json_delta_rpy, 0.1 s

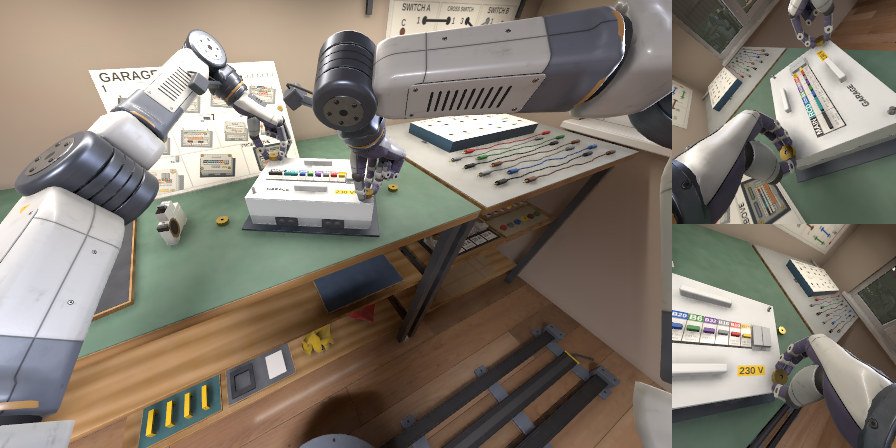R 509 -77 96, 0 0 -100, 79 -62 0, 18, tips 15 30 124, 24 63 125, 7 63 125, -10 43 56, -22 42 51. L 686 138 95, 0 0 -100, -5 100 0, 18, tips 16 -30 124, 24 -64 125, 6 -63 125, -10 -41 57, -22 -41 51. Base. Head -2 41. Camera 134 -2 338, 75 -3 -66, -4 -100 0

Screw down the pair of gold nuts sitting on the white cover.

{"right": {"position": {"x": 0.0, "y": -0.4, "z": 0.0}, "rotation": {"roll": -0.1, "pitch": 0.0, "yaw": -0.1}, "grip": 0.03}, "left": {"position": {"x": -0.4, "y": 0.1, "z": -0.1}, "rotation": {"roll": 0.0, "pitch": 0.0, "yaw": -0.2}, "grip": 0.04}}
